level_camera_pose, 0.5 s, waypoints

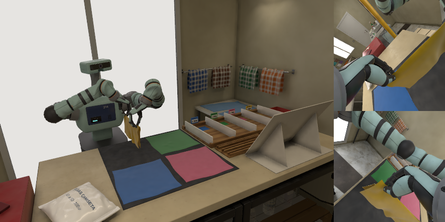R -257 401 1216, 0 100 -1, 90 0 44, 0, tips 12 36 103, 17 47 104, 4 47 104. L -170 401 1040, 0 100 0, 90 0 44, 0, tips 14 -36 103, 18 -48 105, 4 -46 104. Base. Camera 589, -2 31 95, 100 5 0
R436600554500600499590500544000t500500500i500500500m500500500 L457600510500600500590500544000t500500500i500500500m500500500 B500500500

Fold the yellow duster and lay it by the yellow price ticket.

Rt502509496i500492497m499497499 Lt501489495i499509496m500503499 B502541499
